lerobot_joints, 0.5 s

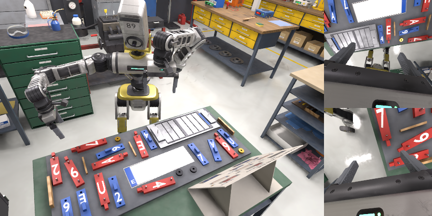R joints 76 66 -61 89 -82 102 -86, 448 -356 144, -2 24 -97, 94 33 7, 110. L joints 144 13 -124 65 143 -100 40, 454 102 381, 0 0 -100, 0 -100 0, 110. Torso joints 387. Base. Camera 1159 27 860, -77 10 -63, 7 100 7
{"right_j1.pos": 76.3, "right_j2.pos": 65.9, "right_j3.pos": -60.9, "right_j4.pos": 89.1, "right_j5.pos": -82.3, "right_j6.pos": 101.8, "right_j7.pos": -85.5, "right_grip.pos": 100, "left_j1.pos": 144.0, "left_j2.pos": 13.1, "left_j3.pos": -123.8, "left_j4.pos": 64.6, "left_j5.pos": 143.0, "left_j6.pos": -100.4, "left_j7.pos": 40.2, "left_grip.pos": 100, "t1.pos": 387.3, "forward.pos": 0.0, "left.pos": 0.0, "turn_left.pos": 0.0}

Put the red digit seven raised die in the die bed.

{"right_j1.pos": 87.7, "right_j2.pos": 57.7, "right_j3.pos": -76.7, "right_j4.pos": 88.4, "right_j5.pos": -87.5, "right_j6.pos": 99.7, "right_j7.pos": -81.5, "right_grip.pos": 100, "left_j1.pos": 143.9, "left_j2.pos": 13.2, "left_j3.pos": -123.8, "left_j4.pos": 64.8, "left_j5.pos": 143.0, "left_j6.pos": -100.2, "left_j7.pos": 40.2, "left_grip.pos": 100, "t1.pos": 388.7, "forward.pos": -0.1, "left.pos": 0.0, "turn_left.pos": 0.0}
